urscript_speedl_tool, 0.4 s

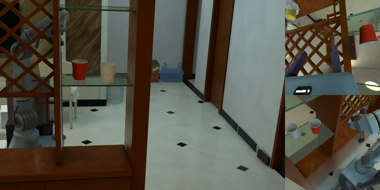R -432 336 1842, -5 74 -67, 99 10 3, 72. Base. Camera 1839, 1 29 96, 100 -5 0

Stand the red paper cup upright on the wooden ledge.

speedl(in_tool([0.000, 0.000, 0.000, 0.00, 0.00, 0.00]), a=5)
rq_move(0)
set_base([0.000, 0.248, 0.000])
